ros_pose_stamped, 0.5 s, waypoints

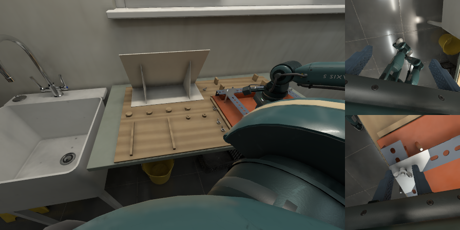R 176 -562 90, -1 -1 -100, 75 -66 0, 37. L 278 366 289, 1 0 -100, 62 -78 1, 110. Base. Head -39 43. Camera 94 -52 481, 57 -46 -68, -63 -78 0
right_pose: {position: {x: 0.1756, y: -0.5623, z: 0.0899}, orientation: {x: 0.911, y: 0.412, z: -0.005, w: 0.003}}
right_gripper: {position: 0.0369}
left_pose: {position: {x: 0.2782, y: 0.3660, z: 0.2893}, orientation: {x: 0.944, y: 0.329, z: 0.004, w: 0.002}}
left_gripper: {position: 0.1100}
base: {forward: 0.0000, left: 0.0000, turn_left: 0.000}
head: {pan: -0.680, tilt: 0.750}

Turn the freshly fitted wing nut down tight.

right_pose: {position: {x: 0.1756, y: -0.5626, z: 0.0899}, orientation: {x: 0.654, y: 0.757, z: -0.006, w: 0.002}}
right_gripper: {position: 0.0000}
left_pose: {position: {x: 0.2782, y: 0.3658, z: 0.2892}, orientation: {x: 0.944, y: 0.329, z: 0.003, w: 0.002}}
base: {forward: -0.0001, left: 0.0000, turn_left: 0.000}
